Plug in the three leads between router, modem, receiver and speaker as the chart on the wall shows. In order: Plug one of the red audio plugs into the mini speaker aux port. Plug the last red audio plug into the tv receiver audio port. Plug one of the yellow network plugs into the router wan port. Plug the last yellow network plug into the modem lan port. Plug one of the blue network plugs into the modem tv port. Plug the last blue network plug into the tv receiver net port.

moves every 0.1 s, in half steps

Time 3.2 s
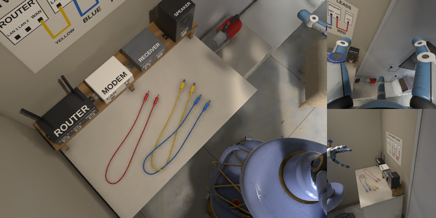C573 R583612339450509586587501550142t500418647i571541647m429541647e580614211

hold
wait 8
R499502501499498499500
R490518501494490487500t500506500i495497500m505497500
R480536502489478472500t500512500i490494500m510494500
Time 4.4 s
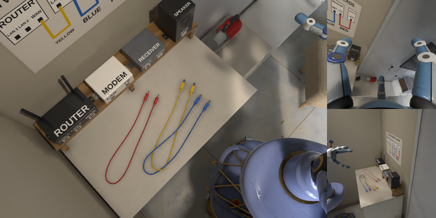C573 R581615339447515583584497554140t500422647i567539647m433539647e581613212

R469554504485468459500t500511500i490494500m510494500
R460566503484460452500t500509499i491495499m509495499e530462546
R459570502486456448500t500506500i491495500m509495500e530462551
R457572500489452448500t500505500i490495500m510495500e529462554
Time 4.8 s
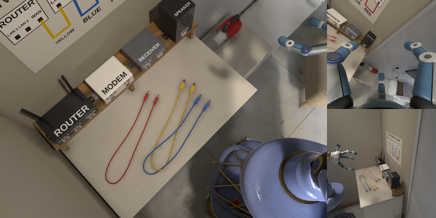C573 R574628339437539567565479574115t500434647i556532647m444532647e587606220

R456572499491450451500t500506500i490494500m510494500
R456570499493450453500t500507500i490494500m510494500
R456568499496450453500t500508500i490494500m510494500
R458566498498448453500t500508500i490494498m510494498
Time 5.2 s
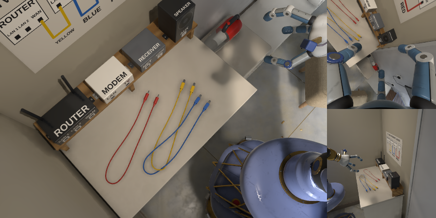C573 R565644338436565541524467591091t500442647i544525647m456525647e593599232

R456564496500444455500t500508500i490494494m510494494
R456562496501444456500t500508500i490494490m510494490
R456562499504442456500t500508500i489494488m511494488
R456560499507442459500t500511495i490494492m510494492
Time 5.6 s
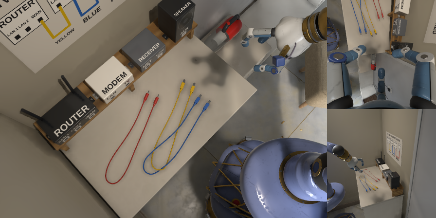C573 R556658336449584517474466590062t500452647i530517637m470517637e598595245

R456558499508440461500t500512491i491495496m509495496
R455554500508440461500t500511488i492496499m508496499
R453552502509440462500t500512490
R450552501509438465500t500509495
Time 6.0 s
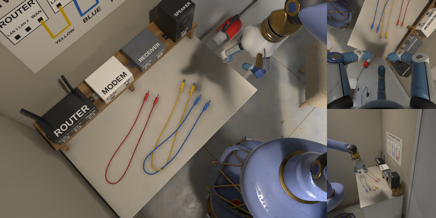C573 R546672336473596503425477562035t500470633i520512633m480512633e602593262

R449552500510438467500t500507498
R448552501512436465500t500505500e497516599
R445552501513436467500t500505500e486524598
R443552500513436470500t500503500e471530593
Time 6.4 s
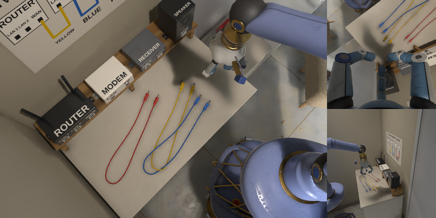C573 R536682336493600503403493525030t500476633i519511633m481512633e601597284

R441552497514438471500t500502500
R438554496514438471500
R435556493513436472500
R434558492513438472500
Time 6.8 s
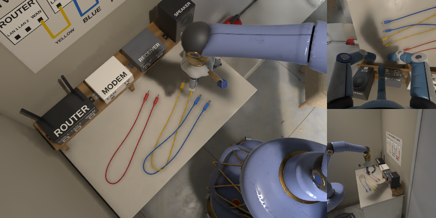C573 R522695335512598515405516473028t500478633i519511633m481511633e589605299

R433560488514438474500
R431564486516438475500
R433566482515440478500
R433568479515442478500
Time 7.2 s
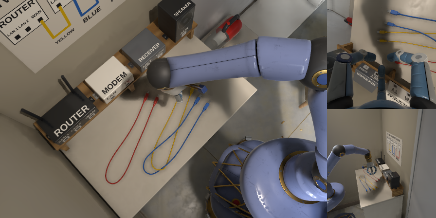C573 R508708332519593532430535438028t500478633i519511633m481511633e572615305

R432574475515442478500e420558504
R432578475514444480500
R439576474514448482500
R445570474514452485500
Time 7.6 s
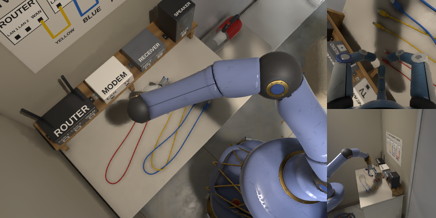C573 R493724327517586547464550421028t500478633i519511633m481512633e555628305

R455560476511462488500
R468548483508472491500
R484526491506484495500
R497508497
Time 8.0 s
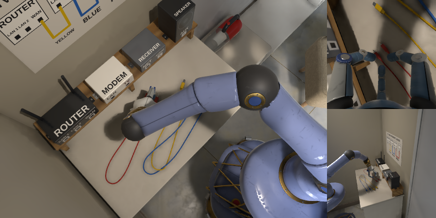C573 R487732324513583554482556419028t500478633i519511633m481511633e546636301

hold
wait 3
R501498501
hold
hold
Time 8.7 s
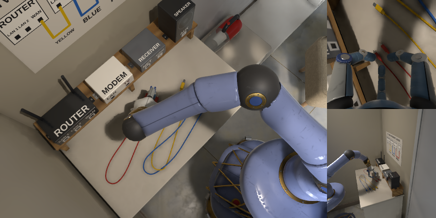C573 R488732324513583554481556419028t500478633i519511633m481511633e547635301

hold
R502520509i499499499m501499499
R506540519500498500500t500503499i496497498m504497498
R506552522t500502500i498498500m502498500
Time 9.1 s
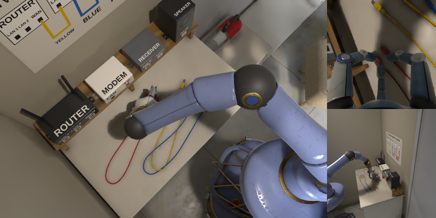C573 R488737327513583555482556419024t500479632i517510632m483510632e546637302

R506552519t500502499i498499499m502498499e495530518
R505544514t500505498i494497497m506497497
R502536509t500500499i499499500m501500500
R500520503t500502499i496498499m504498499
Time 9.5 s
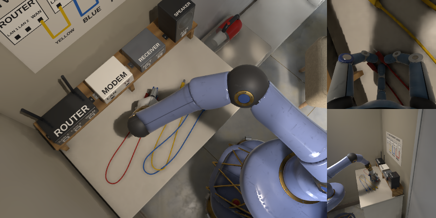C573 R489746329513583555482556419016t500482631i514507630m487507630e544643305

R501510501t500498501i503502502m497502502
Ri504504503m496504503
R500508503500500500500m495505504
Rt500500501i505505504m495505504
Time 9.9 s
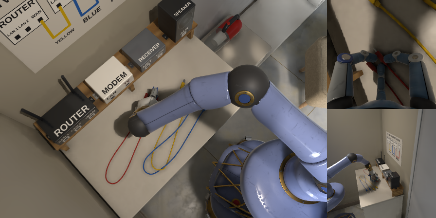C573 R489746329512583554482555419017t500481632i514507631m486507631e544643305

Ri505506504m494506504
Ri505506504
R501510501i506507504m494507504
R501510501m494507504
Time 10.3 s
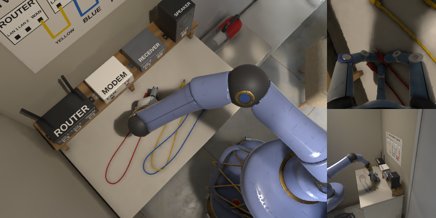C573 R489746329512583554481555419019t500481633i514507631m485508632e544643305

Ri506507504
R499510501t500504500i501502503m500502502
Rt500502499i500501500m500501500
Rt500504498i496498498m505498498
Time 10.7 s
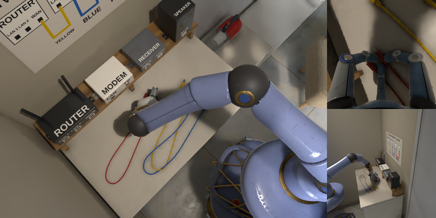C573 R489746329512583554482555419017t500484632i515507632m486507632e544643305

Rt500506496i491496495m509496495
R500510503t500507496i489496494m510496494
Rt500505498i493498497m507498497
Rt500504499i492498496m507498496
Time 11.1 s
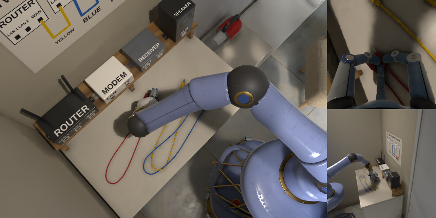C573 R488746329512583554482555419008t500489628i513504630m489504630e544644305

Ri491498495m508498495
Rt500503500i490498495
Rm509498495
hold
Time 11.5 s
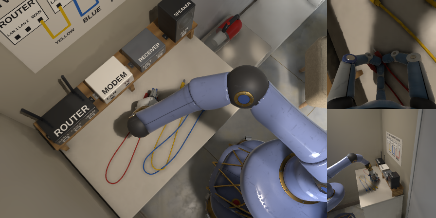C573 R488746329512583554482555419007t500490628i512504630m489504630e544644305

hold
R501506504
R501504504
R501498504
R500490503
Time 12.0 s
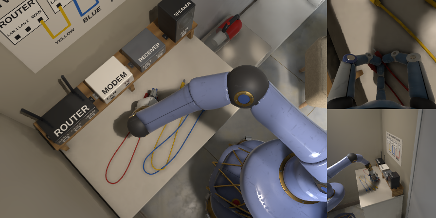C573 R489746329512583554482556419006t500491628i511504630m489504630e544643305

R501478501t500503500i490497495m509497495
R501468499
R500472500t500503499i491496495m508497495
R500480500t500503499m509497494
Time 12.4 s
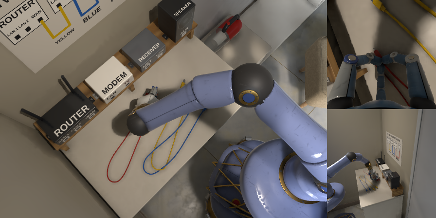C573 R489741329512583554482556419003t500492629i509504631m491504630e546640304

Rt500503499i491496494
Rm510496494
Rt500503499
Rt500504499i490496494
